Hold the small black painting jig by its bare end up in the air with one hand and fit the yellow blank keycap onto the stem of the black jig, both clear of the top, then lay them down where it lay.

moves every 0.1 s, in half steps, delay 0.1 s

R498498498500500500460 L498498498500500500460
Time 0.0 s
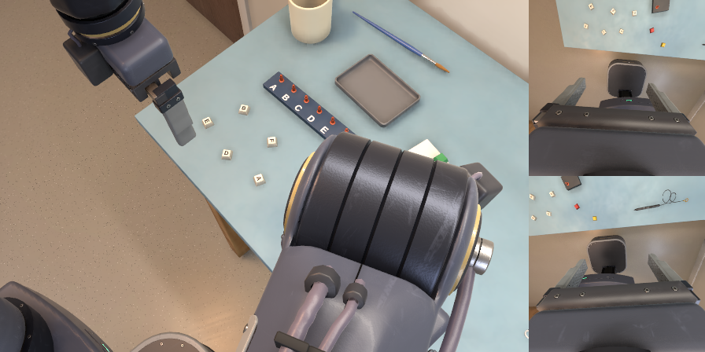C564 R508614270500600500565500424110e477551198 L459613328500600500565500424110e383550308

R500502502502498500460 L500502498500500500460
R500508508504492499460 L503506495500500498460
R504518519508484500460 L508512492
R506528530512476501470 L515520487503500497460
R510536539516470502500 L524532485505502495460
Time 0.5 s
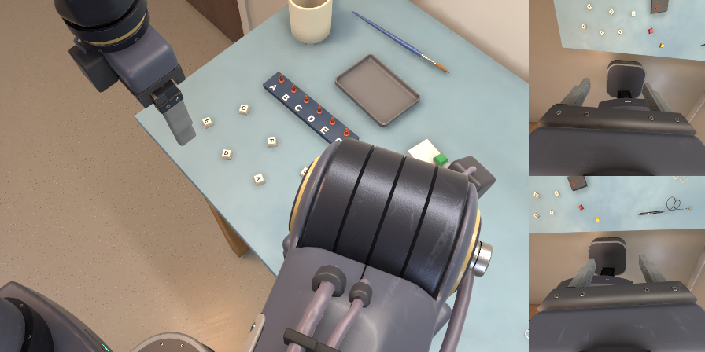C564 R508616273500600504571503429070e477551199 L460615327501600500565500424086e383550308

R509538541518466500500 L529540480506502493460
R509538543520464500500 L532546476506502493467
R509538543518466500500 L534546477506502493500
R509540543518466500500 L536548475506502493500
R509538543520466500500 L536548475506500493500
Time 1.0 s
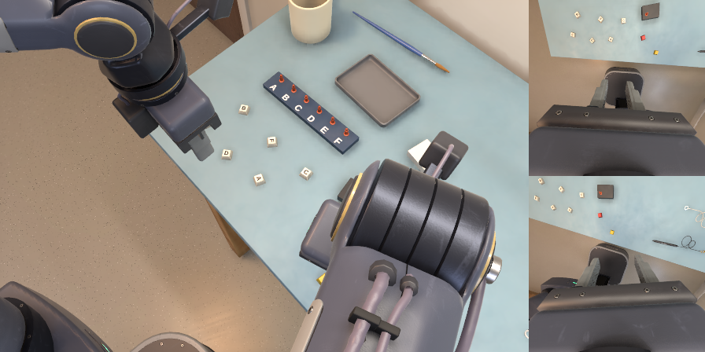C564 R511627285495598519588513455062e482553203 L469626322506600505564500423032e388551309

R509540543520466500500 L536550475506500491500
R509538543518466500500 L536548475506502491500
R509538543518466500500 L534548477506502493500
R509538543520464500500 L536548475506502493500
R507538541520466500500 L536548475506502493500
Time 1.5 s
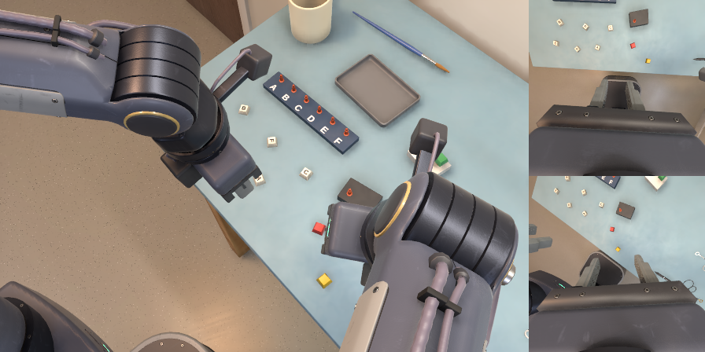C564 R514637296486594532597519488062e491557208 L478639316512599510563500422032e397552309

R507536541518466500500 L534548475506502491500
R507536541518466500500 L534548477506500491500
R505538542520466500500 L536548477504500493500
R505538540520466500500 L536548475504502493500
R507538543518466500500 L536548475506502491500
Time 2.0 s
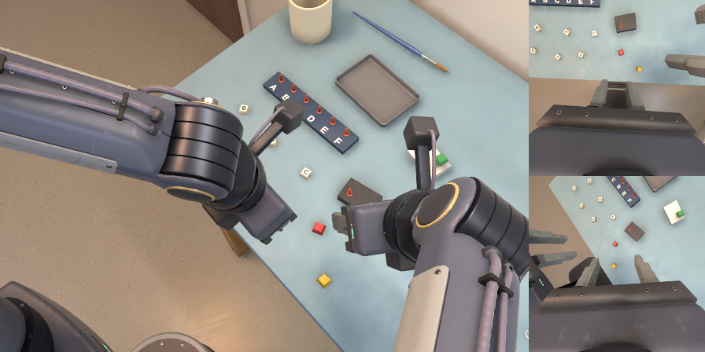C564 R516647307474587542596518521062e503567214 L488652310519597514562500422032e409555307

R507538541518466500500 L534548475506502491500
R507538541518466500500 L534548475506502493500
R506536538518466500500 L534548477506502493500
R506538538518466500500 L536548477506502491500
R505538540520466500500 L533548479506500491500
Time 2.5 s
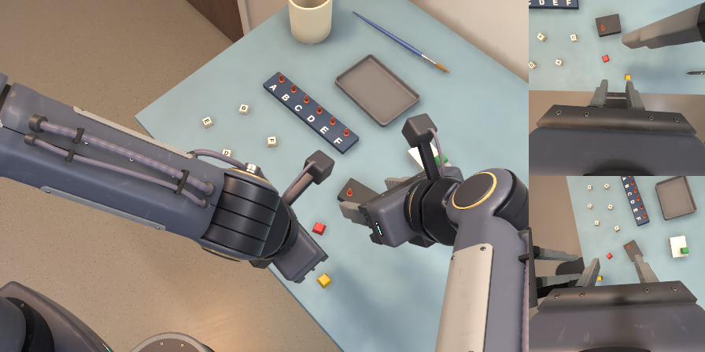C564 R519658318460580545584513553062e515582222 L498665304525595519561500421032e422559302

R505538540520466500500 L529550480506500493500
R506538538518468500500 L522550482
R504542536516468500500 L515552487503502497500
R502554529515474499500 L510550494
R500568518510484500500 L503544497
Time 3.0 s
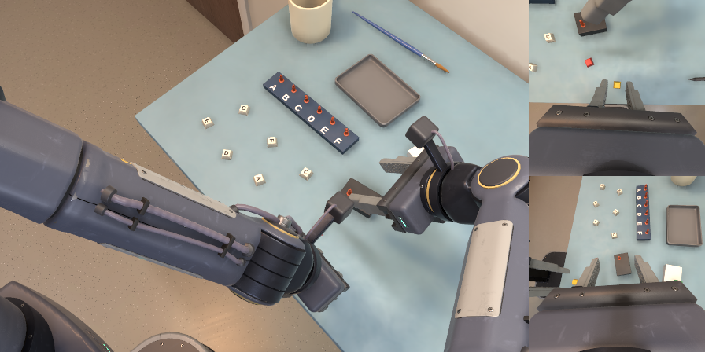C564 R521669328446572543564502577062e521602232 L505679299529593523560500420032e435565294

R500566508504492501500 L500530498
R499552504 L496520499
R498528502500500498500 L496510499
R498512500
hold
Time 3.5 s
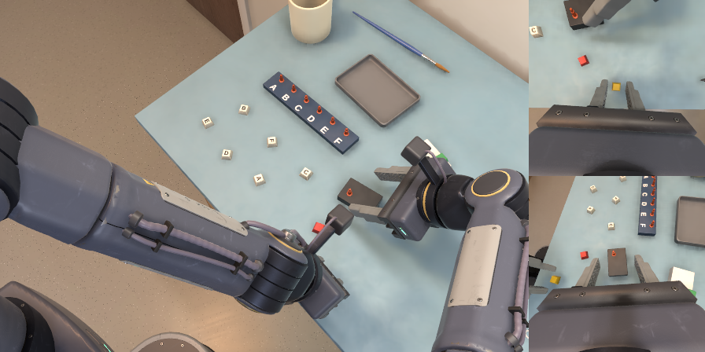C564 R521682330443571542560500580062e523614238 L505686299529593523560500420032e440569291

hold
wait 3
R496496499 L496496499
hold
hold
hold
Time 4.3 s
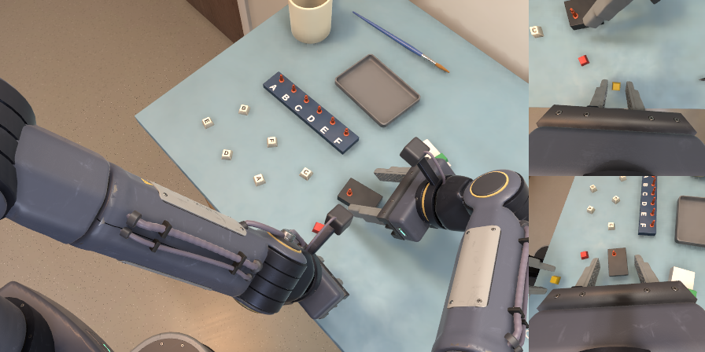C564 R521682330444571542560500580062e523614237 L505685299530593523560500420032e439569291

R496508501 L498508502
R496518501 L500518502500498498500
R496530501 L500526502
R498536502 L498526500
R498530502 L498520500
R498522500 L498512500
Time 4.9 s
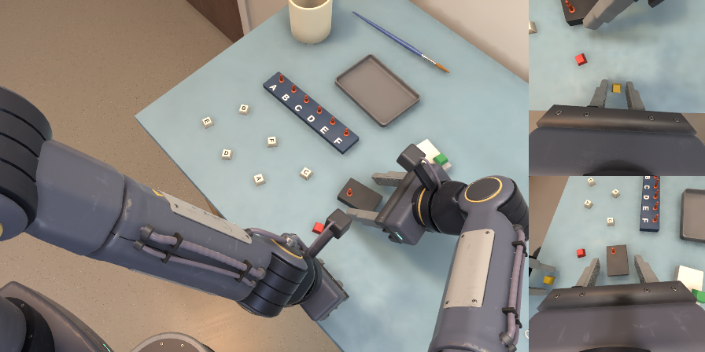C564 R520687330443571542560500580062e523617238 L505690299530593523561500421032e442571288

L498504500
hold
hold
R498500500500498500460 L498504502500500500481
R498498500500498500460
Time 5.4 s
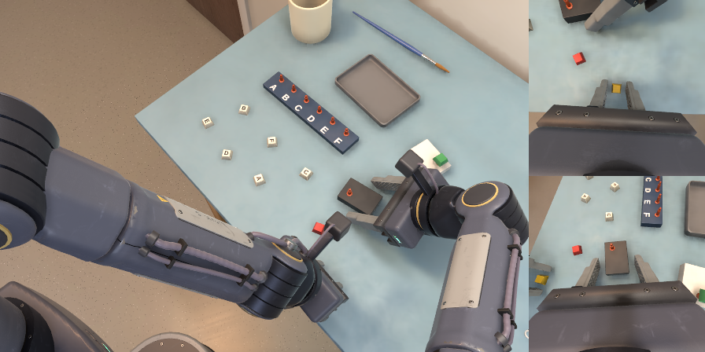C564 R520690330444571542560500580062e523619239 L505691299530592523561500421032e443572288

R496498499500500500460
hold
R498498500500500500460
R498498500500500500460
hold
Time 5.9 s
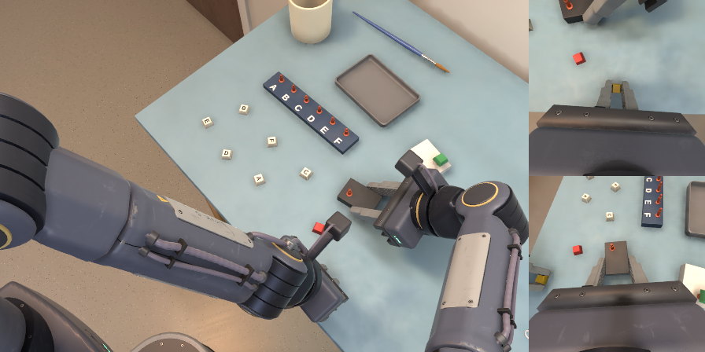C564 R520690330443571542560500580040e523619239 L505691299530593523561500421017e443572288

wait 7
R498488498500498500500 L498490500500502500490
R497474493500494500500 L500474500500504500500
R498450483500488500500 L500444500500508500500e467474540
R496436472500482500500 L498424498500514500500
R495438458500476500500 L500418498500520500500
